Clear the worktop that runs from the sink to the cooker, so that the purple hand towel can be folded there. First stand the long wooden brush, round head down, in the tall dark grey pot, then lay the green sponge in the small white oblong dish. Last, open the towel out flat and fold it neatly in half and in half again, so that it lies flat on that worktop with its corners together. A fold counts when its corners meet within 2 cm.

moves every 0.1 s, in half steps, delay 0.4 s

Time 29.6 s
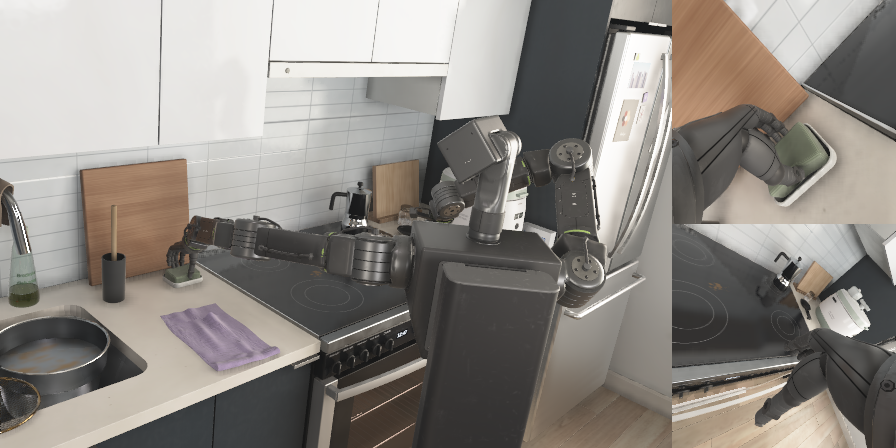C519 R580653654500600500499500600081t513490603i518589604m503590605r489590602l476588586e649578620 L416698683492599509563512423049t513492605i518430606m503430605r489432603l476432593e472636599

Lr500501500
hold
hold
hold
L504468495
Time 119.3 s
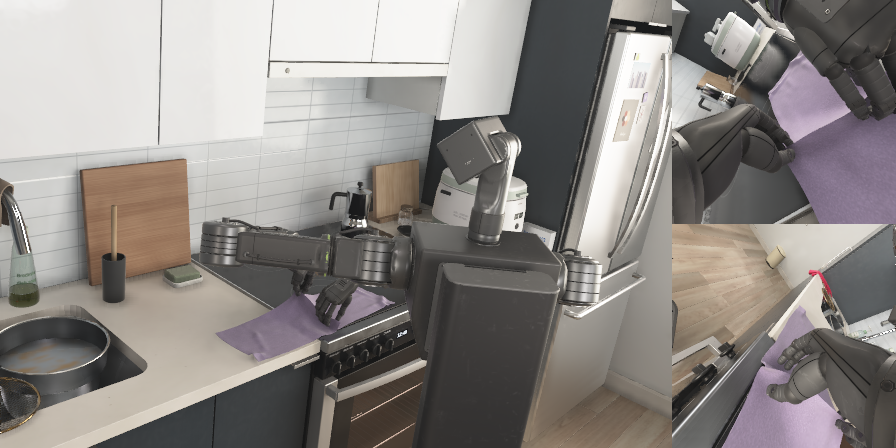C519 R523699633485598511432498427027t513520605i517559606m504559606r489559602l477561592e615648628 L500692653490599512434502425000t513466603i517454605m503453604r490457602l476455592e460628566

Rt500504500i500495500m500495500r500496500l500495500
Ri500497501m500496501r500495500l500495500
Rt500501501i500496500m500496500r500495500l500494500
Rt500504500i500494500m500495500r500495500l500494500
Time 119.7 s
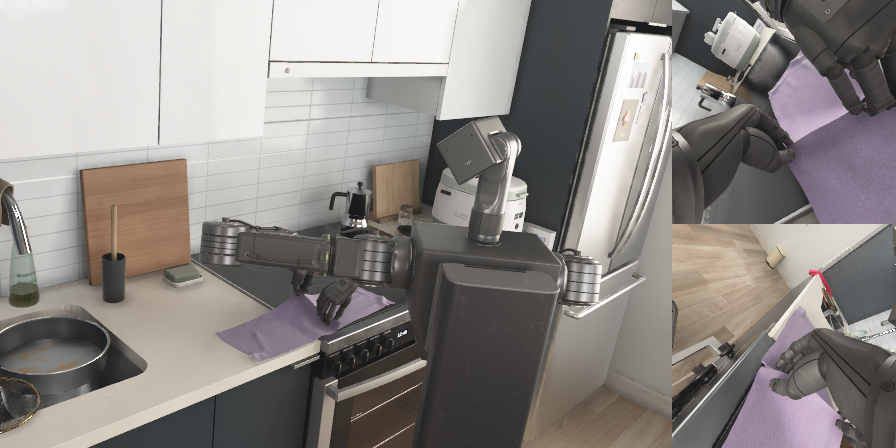C519 R523699633485598511432498427014t513527604i517553605m504553605r489553602l477554592e615648628 L500692653490599512434502425000t513466603i517454605m503453604r490457602l476455592e460628566

Rt500505500i500494500m500494500r500495500l500494500
Rt500505500i500494500m500495500r500495500l500494500
Rt500505500i500493498m500494499r500494500l500495500
Rt500507499m500494499r500494500
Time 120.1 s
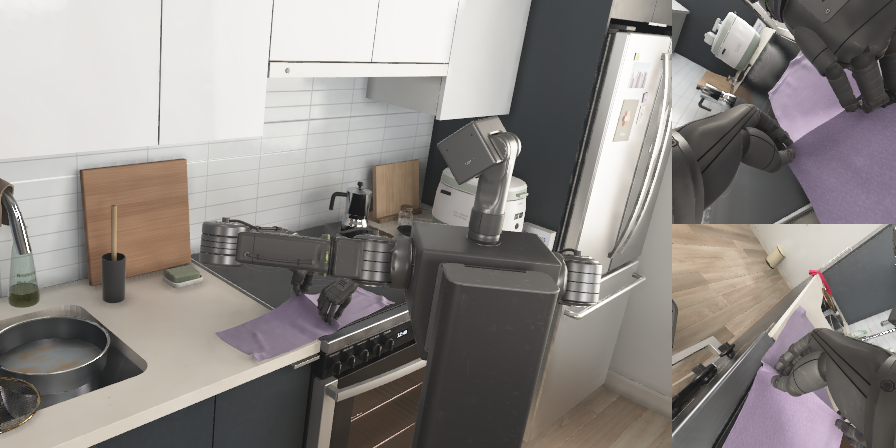C519 R523699633485598511432498427006t513530605i517549606m504549606r489548602l477549592e615648628 L500692653490599512434502425000t513466603i517454605m503453604r490457602l476455592e460628566

Rm500498499
Rt501512496i499494498m500498499
Rt502517494i499492497m500497498
hold
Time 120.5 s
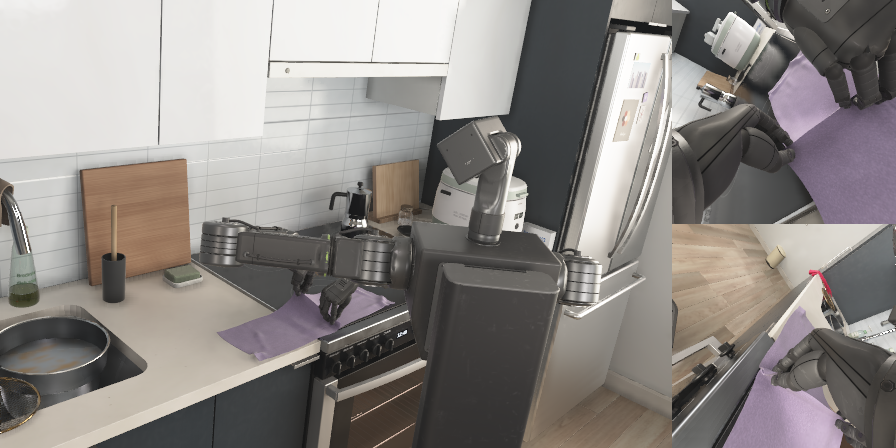C519 R523699633485598511432498427000t512532606i518542605m504542606r489541603l476541592e615648628 L500692653490599512434502425000t513466603i517454605m503453604r490457602l476455592e460628566

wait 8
R500480496 L500486496
R499462494e494478506 L497476495
R495446491e495466508 L496466493
R494438490 L496462493
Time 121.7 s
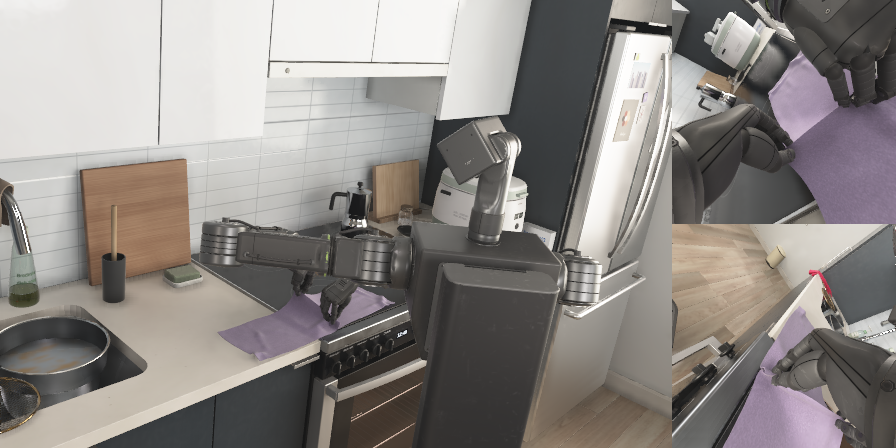C519 R523699633485598511432498427000t512532606i518542605m503542606r489538602l477540592e615648628 L500692653490599512434502425000t513466603i517453605m503453604r490457602l476455592e460628566

R494436490 L496460493
R494436490 L494460494
R495440491 L494464494
R495448491 L496468493
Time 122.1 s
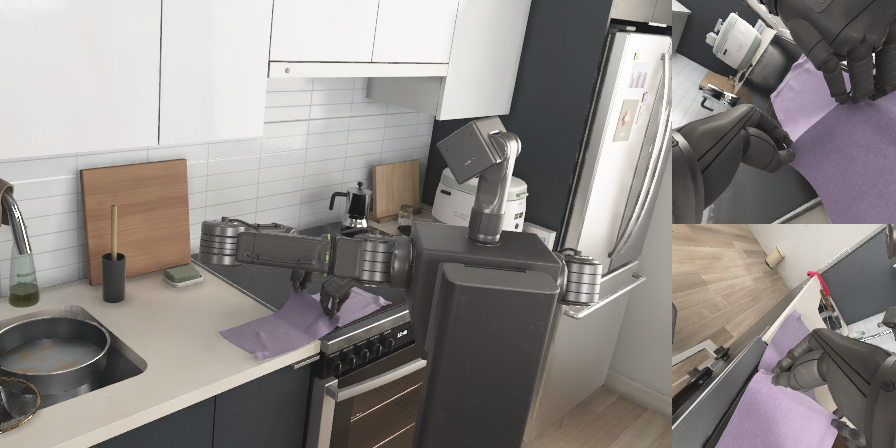C519 R522694632485598511432498427000t512532606i518542605m503542606r489538602l477540592e615646629 L499689653490599512434502425000t513466603i517454605m503453604r490457602l476455592e460627565

R499464494 L499478494
L500486496
hold
hold
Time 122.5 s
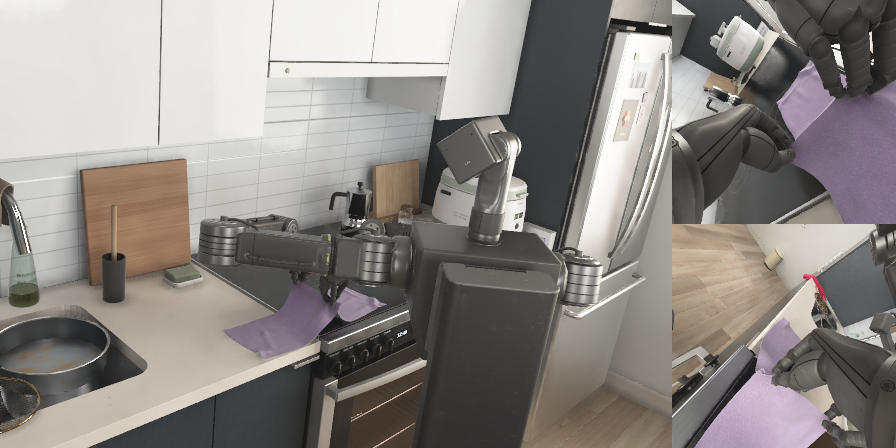C519 R521684631485598511432498427000t512532606i518542605m503542606r489538602l477540592e614640630 L498683652490599512434502425000t513466603i517454605m503453604r490457602l476455592e459626563

hold
hold
R496476493500502507500 L496476493
R491452489499506517500e512484509 L491452489502500499500
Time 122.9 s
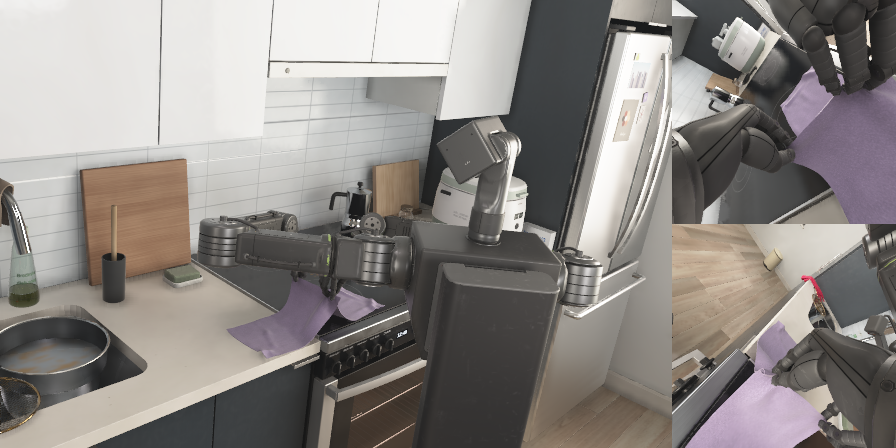C519 R521681631485598511432498427000t512532606i518542605m503542606r489538602l477540592e614638630 L497681652490599512434502425000t513466603i517454605m503453604r490457602l476455592e459625562

R485424483498510524500e524466513 L484424484503500498500
R482408478497514530500e524454516 L481408481505500497500
R479398477495514531500e527442514 L478398478505502497500
R477396477495514531500e518444510 L475396478505502497500t500498500
R477396477494514529500e516442507 L473396479t500497499i500501499e501496474
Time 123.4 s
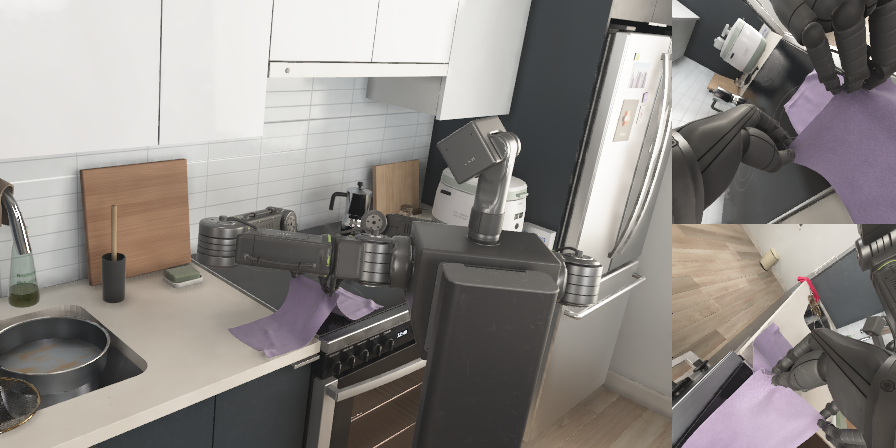C519 R520678630482598511431496427000t512532606i518542605m503542606r489538602l477540592e615638630 L496678651490599512434502425000t513466603i517454605m503453604r490457602l476455592e459625561

R477396477495514526500e511436503 L473394479505502497500t500496499i500502499e501498478
R477396477496514524500e504434500 L476394479t500496499i500503499m500501500
R477396477495512519500e497436495 L475394478505502497500t501495499
R477396477497512514500e488424488 L475396478505502497500i500504499
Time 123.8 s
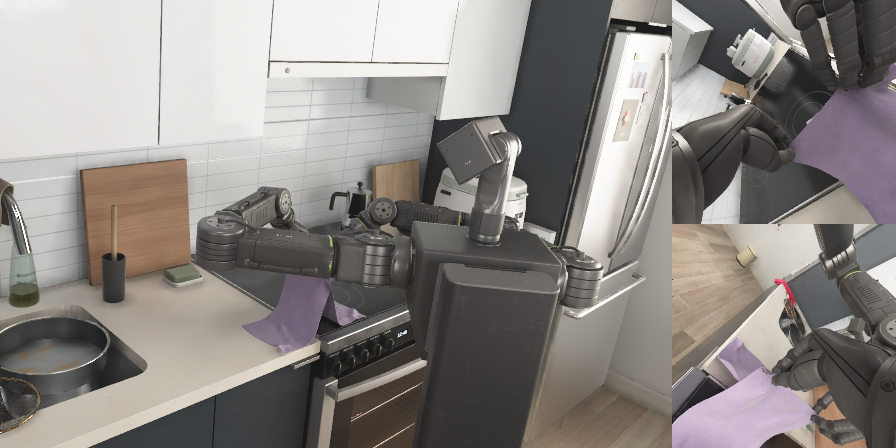C519 R515661627466593512427482434000t512532606i518542605m503542606r489538602l477540592e619629633 L492661648492598515434506425000t513466603i517453605m503453604r490457602l476455592e459623555

R477400477496510509500e483422482 L476400479t500495498m500501500l500501500
R479412480e480422479 L480412482503500498500t500494498m500502500r500501500
R483430482499504503500e482436478 L485428486503500498500i499505499
R491454489e486458485 L491454489
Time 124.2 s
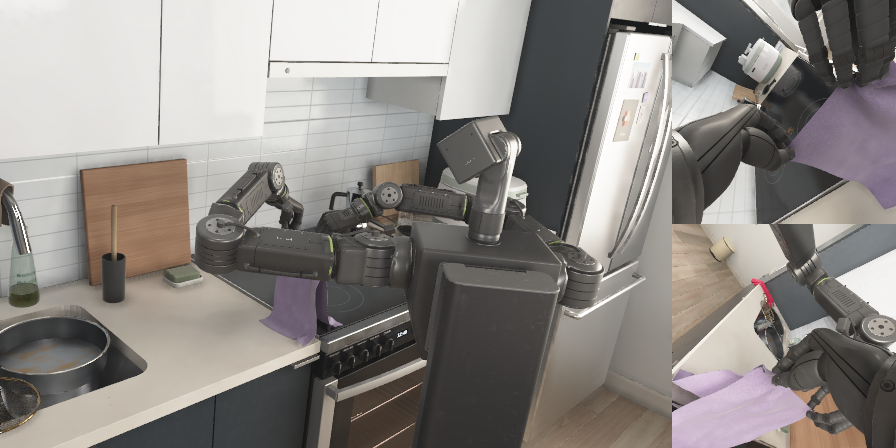C519 R511645624456589512425471440000t512533606i518542605m503542606r489538603l477540592e620619633 L488645645493598518433509426000t513464603i518453605m503453604r490457602l476455592e460622552

Lt500495499l501501500
L501490497t500498500i500503499r500501500
Lt500499500l500501500
Lt500498499r500501500l500501500
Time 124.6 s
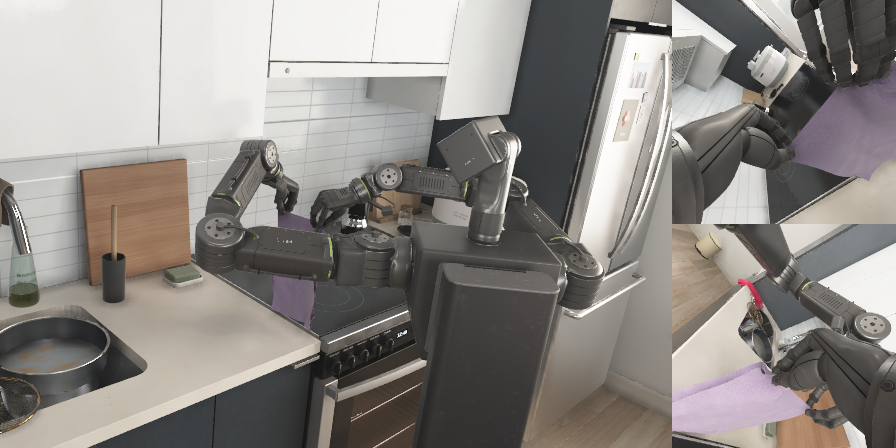C519 R507631621454588513424468443000t512533606i518542605m503542606r489539603l477540592e618606630 L484631643495598520433512426000t513464603i518453605m503454605r490458602l476456592e460622552

Lr500501500l500501500
hold
R502498496
hold
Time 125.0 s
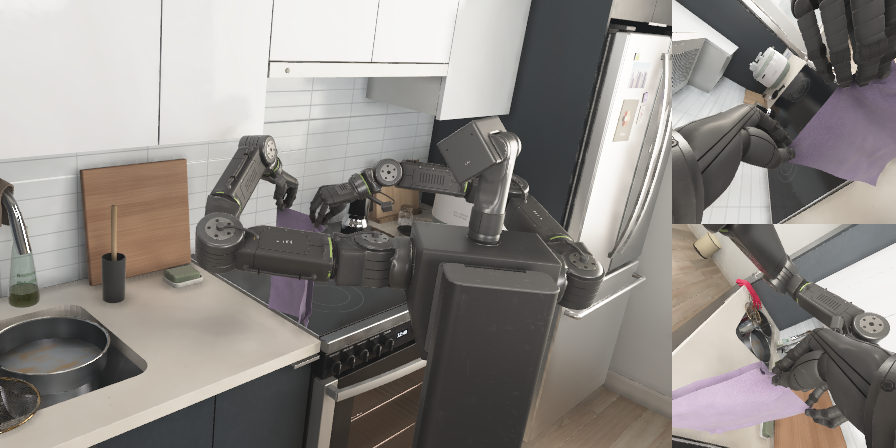C519 R506630621454588513424468443000t512533606i518542605m503542606r489539603l477540592e617604629 L484630643495598521433512426000t513465604i518453605m503454605r490458602l477457592e460622553

hold
hold
hold
hold
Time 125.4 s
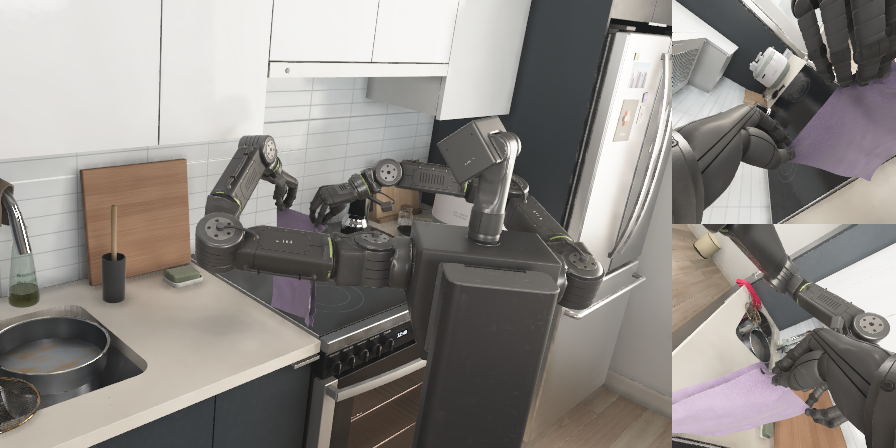C519 R506630621454588513424468443000t512533606i518542605m503542606r489539603l477540592e617604629 L484630642495598521433512426000t513465604i518454605m503454605r490459602l477457592e460622553

hold
hold
hold
hold
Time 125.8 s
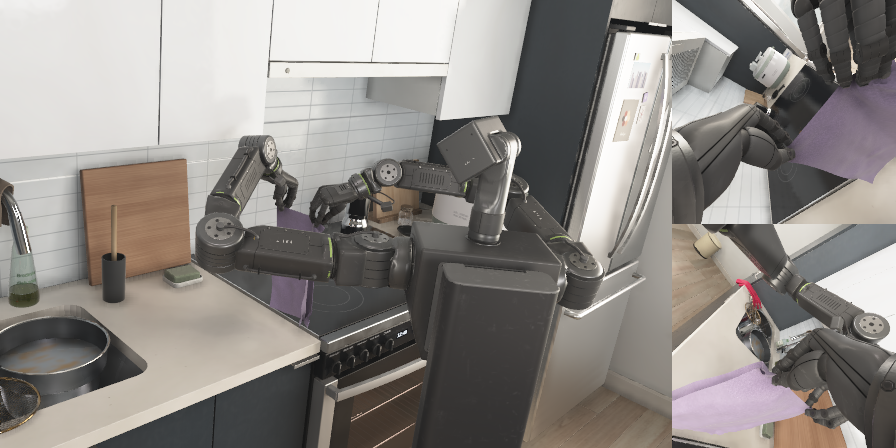C519 R506630621454588513424468443000t512533606i518542605m503542606r489539603l477540592e617604629 L484630643495598520433512426000t513465604i518454605m503454605r490459602l477457592e460622553

hold
hold
hold
hold
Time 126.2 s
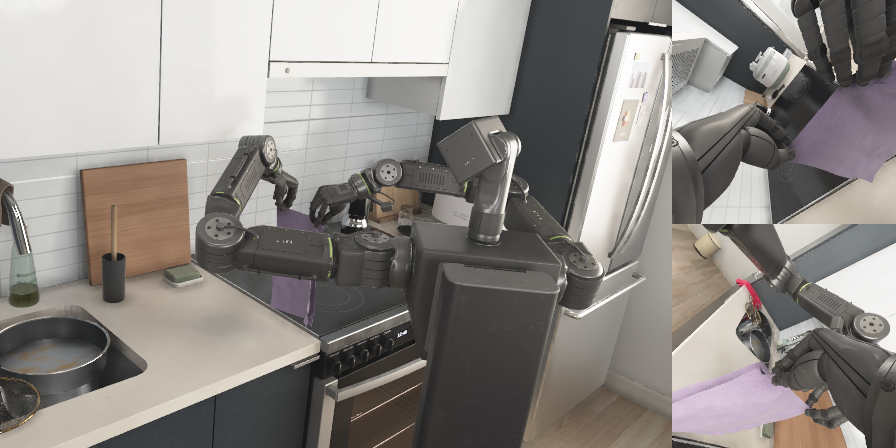C519 R506630621454588513424468443000t512533606i518542605m503542606r489539603l477540592e617604629 L484630643495598520433512426000t513465604i518454605m503454605r490459602l477457592e460622553

R504502500 L504500500
R516512511 L517512513498502504500
R530526526498500501500 L532526525494502506500
R543540540 L545540541491502508500
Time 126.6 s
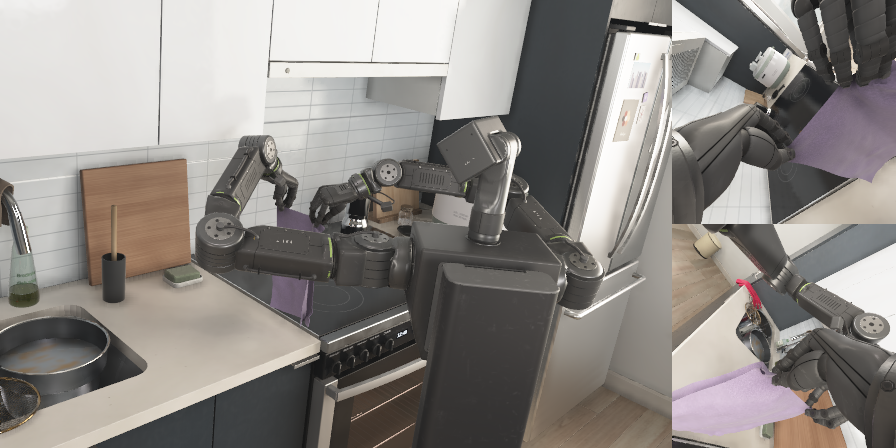C519 R506630621454588513424468443000t512533606i518542605m503542606r489539603l477540592e617604629 L484630643495598520433512426000t513465604i518454605m503454605r490459602l477457592e460622553

R552546548496500500500 L552546548488502507500
R553550550 L556550550488502507500
R552552548497498499500e545548517 L555552549488502507500
R552560548497498499500 L555558549489502509500
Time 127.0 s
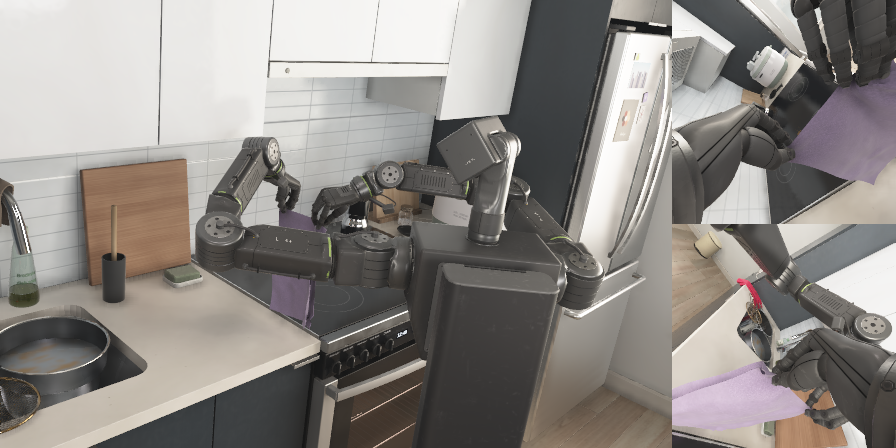C519 R508632623453588513424468443000t512533606i518542605m503542606r489539603l477540592e619605630 L486632645493598519433509427000t513465604i518454605m503454605r490459602l477457592e459622555

R556566550497498499500 L556564550487502510500
R558572554496498500500 L558570554487502510500
R558576554496498500500 L559576556486502511500
R558580554496498500500 L559578556487502510500t500497499i500504499
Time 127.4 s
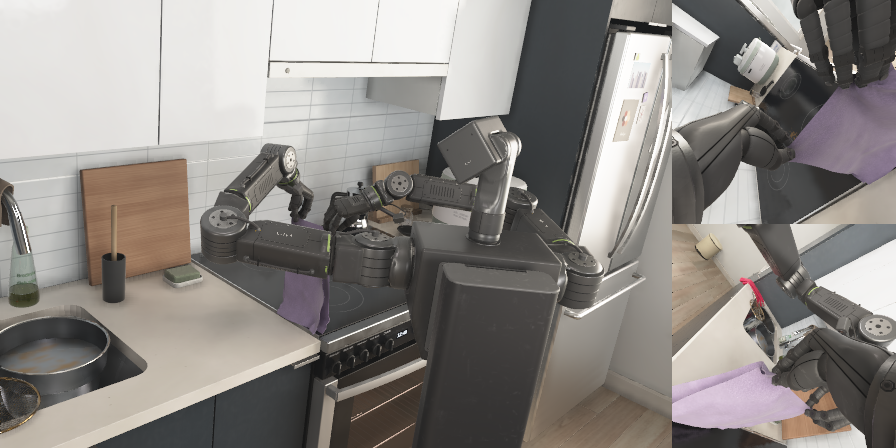C519 R516639630453588511424467444000t512533606i518542605m503542606r489539603l477540592e626613634 L493639652490599513432502427000t513465604i518454605m503454605r490459602l477457592e460622565

R558580554496498500500e533570501 L561580555487502510500t500495499m500501500
R558580554496498500500e529564499 L560580553487502510500t500494498i500505498
R557580552496498500500e527562495 L560580553487502510500m500502499
R558582554496498500500e524560493 L559580556488502512500t501492497i499506498e545520587
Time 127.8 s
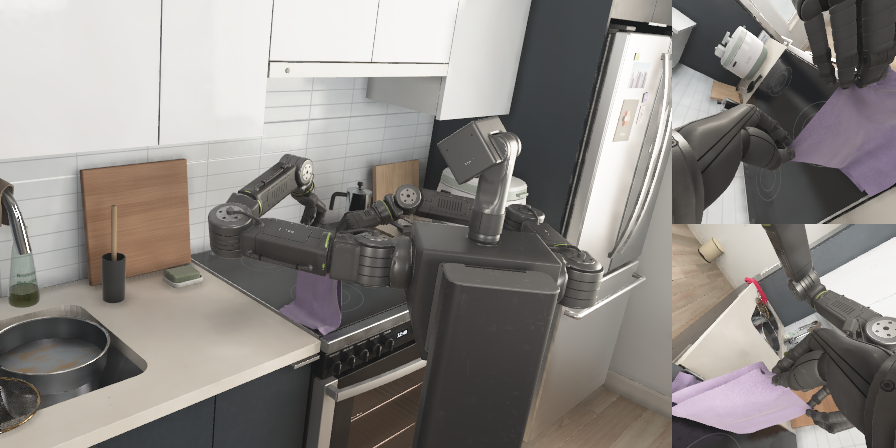C519 R525652640453588508425465444000t512533606i518542605m503542606r489538603l477540592e634623636 L503652662484599504431492428000t513465604i518454605m503454605r490459602l477457592e462624578

R558582554496498500500 L559582556487502513500
R558580554 L559580556488502514500m500502499
R558580554496500500500 L560580553488502514500
R558580554496500500500 L560580553489502513500
